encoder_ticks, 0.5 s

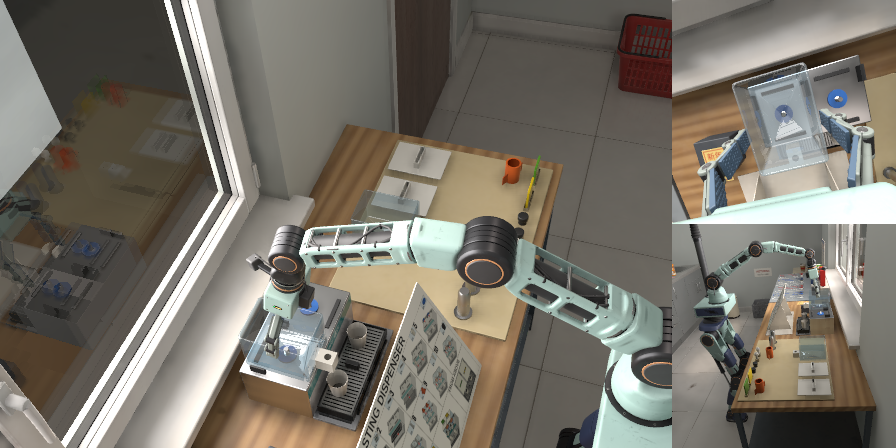R joints -5 55 4 51 -5 64 9, 734 73 232, 18 -1 -98, 0 -100 0, 115. Torso joints 415. Base. Camera 204 842 1583, 30 -59 -75, -93 -36 -8
1992,2669,2090,2632,1991,2777,2147,115,415,0,0,2048

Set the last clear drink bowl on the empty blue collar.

1992,2660,2089,2608,1992,2811,2145,124,415,0,0,2048
